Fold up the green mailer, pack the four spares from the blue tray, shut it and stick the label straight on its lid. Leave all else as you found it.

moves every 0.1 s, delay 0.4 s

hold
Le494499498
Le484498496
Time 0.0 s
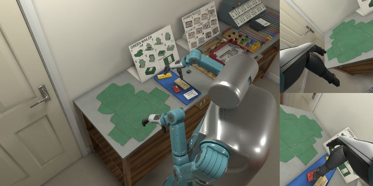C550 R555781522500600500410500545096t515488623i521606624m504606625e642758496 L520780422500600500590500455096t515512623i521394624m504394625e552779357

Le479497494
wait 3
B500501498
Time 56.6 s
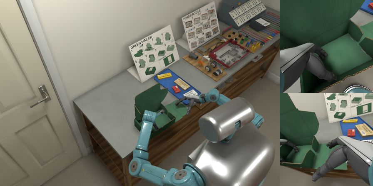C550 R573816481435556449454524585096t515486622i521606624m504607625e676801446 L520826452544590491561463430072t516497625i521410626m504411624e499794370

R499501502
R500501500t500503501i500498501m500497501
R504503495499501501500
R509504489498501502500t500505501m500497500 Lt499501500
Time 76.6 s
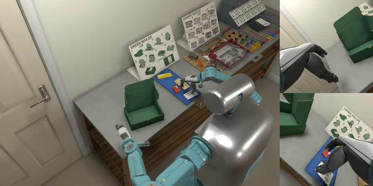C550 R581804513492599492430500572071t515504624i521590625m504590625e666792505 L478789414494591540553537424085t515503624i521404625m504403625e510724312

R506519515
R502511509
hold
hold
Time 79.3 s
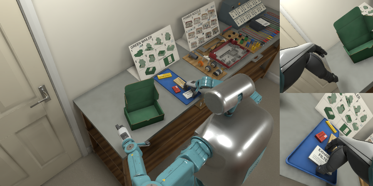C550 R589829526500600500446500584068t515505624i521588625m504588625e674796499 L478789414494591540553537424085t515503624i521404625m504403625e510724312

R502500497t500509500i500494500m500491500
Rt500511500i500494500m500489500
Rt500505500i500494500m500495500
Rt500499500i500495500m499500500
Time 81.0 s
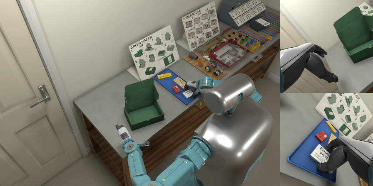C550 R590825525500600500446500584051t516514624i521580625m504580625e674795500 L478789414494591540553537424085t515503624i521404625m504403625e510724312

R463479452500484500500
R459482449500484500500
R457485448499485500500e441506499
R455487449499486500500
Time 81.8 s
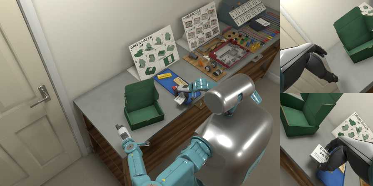C550 R564808493500600500420500560051t516514624i521580625m504580625e640799502 L478789414493591540553537424085t515503624i521404625m504403625e510724312

R444498473500522501500e438459493
R442500488500522501500e446453494
R441501506500518501500e456452495
R445503519499514501500e467453496
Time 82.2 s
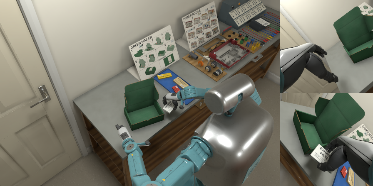C550 R542806474501600500425501566051t516514624i521580625m504580625e611795494 L478789414494591540553537424085t515503624i521404625m504403625e510724312

R461512518499508501500e481467498
R478524511e492483500
R489538505e499495501
R493545504499500501500e501506498
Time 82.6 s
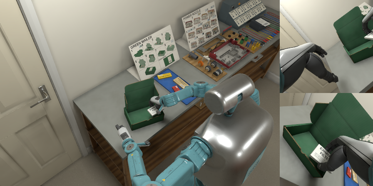C550 R518806474501600501445500583051t516514624i521580625m504580625e592775491 L478789414494591540553537424085t515503624i521404625m504403625e510724312

R497539503e502512496
R499529502e503512497
R500518501
R500512501t500512499i500492499m500495499
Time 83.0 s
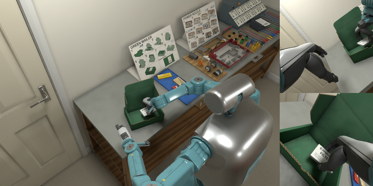C550 R511820477501600501447500585051t516514624i521580625m504580625e589771490 L478789414494591540553537424085t515503624i521404625m504403625e510724312

R500506501t500504500i500497500m500498500
Rt500499500i500501500m500501500
Rt500499500i500502500m500502500
Rt500499500i500502500m500502500
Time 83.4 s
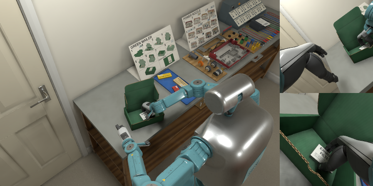C550 R511829478501600500447500585051t516514624i521580625m504580625e590775489 L478789414494591540553537424085t515503624i521404625m504403625e510724312

Rt500498500i500503500m500503500
Rt500496500i500504500m500504500
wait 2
Rt500499500
hold
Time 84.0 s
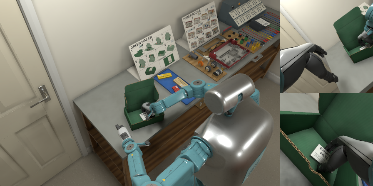C550 R511830478500600500447500585058t515510624i521584625m504583625e590775489 L478789414494591540553537424085t515503624i521404625m504403625e510724312

hold
R500493500t500498500i500503500m500503500
R500483500
R503466497500504500500t500498500e496480506
R507453493500507500500e493464508
R512456490500506500500e494463509
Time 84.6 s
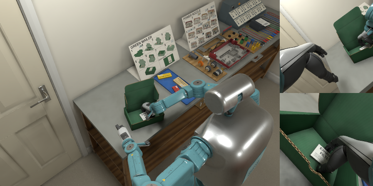C550 R511829478500600500447500585063t515508624i521586625m504586625e590775489 L478789414494591540553537424085t515503624i521404625m504403625e510724312

R517468487t500503500i500496500m500497500e499472509
R522482485500500499500t500506500m501498500e503485509
R525489485500498499500t501516499i500490500m501495499e507494510
R529494487500495499500t500504500i500496500m500496500e511499513
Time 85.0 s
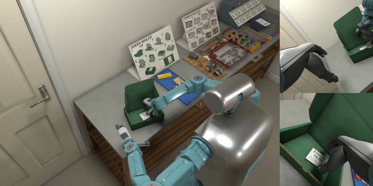C550 R513812476499600500453500588067t515506624i521588625m504588625e588763492 L478789414494591540553537424085t515503624i521404625m504403625e510724312

R531495490500493500500t500507500i500494500m500496500e514495516
R535498499500491499500t500515498i499488499m500492500e521494522
R539499509500489499500t499498500i500499500m500497500e531496529
R547501522500484499500i500503500m500499500e549497539
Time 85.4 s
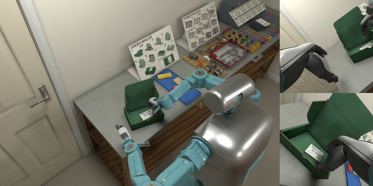C550 R524806470500600500450500587051t516517624i521580625m504584625e591759497 L478789414494591540553537424085t515503624i521404625m504403625e510724312

R551501531499481499500e564494542
R543500537499488499500
R528500541500497499500
R514501549500505499500
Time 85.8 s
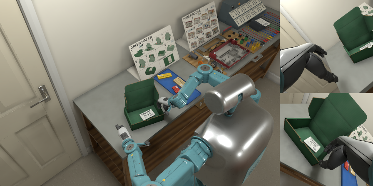C550 R540806473499600501436499577045t515518624i521577625m504579625e604758509 L478789414494591540553537424085t515503624i521404625m504403625e510724312

R506502559500510500500
R500502566500513500500e527495507
R496503569500514500500e518495504
R492502569500514500500e509497502
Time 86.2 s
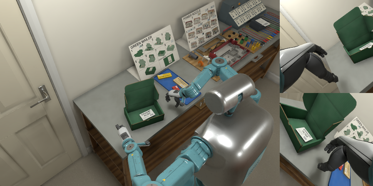C550 R553806490500600500430500572051t515514624i521580625m504580625e627756520 L478789414494591540553537424085t515503624i521404625m504403625e510724312

R491503568500514500500e501499500
R490504568501514500500e493500499
R489504568501514500500e486501497
R488505567501513501500e481502496
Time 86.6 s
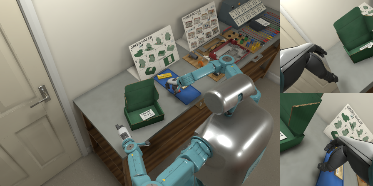C550 R552807519500600499446501584051t515514624i521580625m504580625e635754522 L478789414494591540553537424085t515503624i521404625m504403625e510724312

R489506564501512501500
R493507555501509500500
R496509544501506500500
R500516532
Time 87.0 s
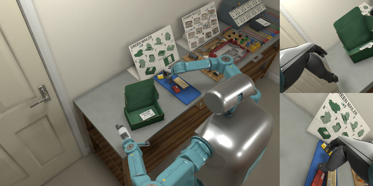C550 R548809547500600499463501593051t515514624i521580625m504580625e630754521 L478789414493591540553537424085t515503624i521404625m504403625e510724312

R502521522
R501515512
R500506504
hold
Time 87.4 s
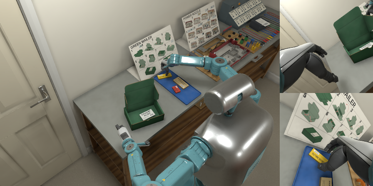C550 R546813567501600499472501596051t515514624i521580625m504580625e622757518 L478789414494591540553537424085t515503624i521404625m504403625e510724312

hold
hold
R499513500500499500500
R500524501500498500500
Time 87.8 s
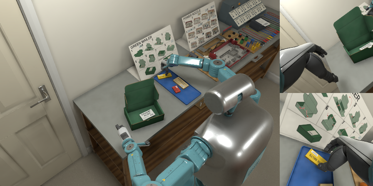C550 R547817570500600500472500596051t515514624i521580625m504580625e620759517 L478789414494591540553537424085t515503624i521404625m504403625e510724312

R500527501500498500500
R500521501
R500516500
R500511500
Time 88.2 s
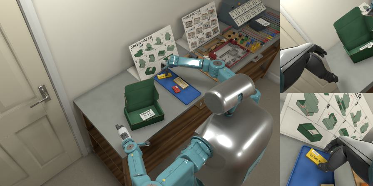C550 R547822570501600500471501596051t515514624i521580625m504580625e620761517 L478789414494591540553537424085t515503624i521404625m504403625e510724312

hold
hold
R499500500
Rt501506500i500495500m500495500
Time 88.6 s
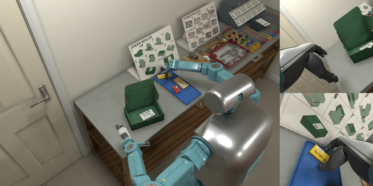C550 R547829570500600500470500595051t515514624i521580625m504580625e618765515 L478789414494591540553537424085t515503624i521404625m504403625e510724312

Rt501511500i500489500m500489500
Rt501504500i500498500m500499500
Rt500508499i500496500m500498500
Rt500501500m500499500
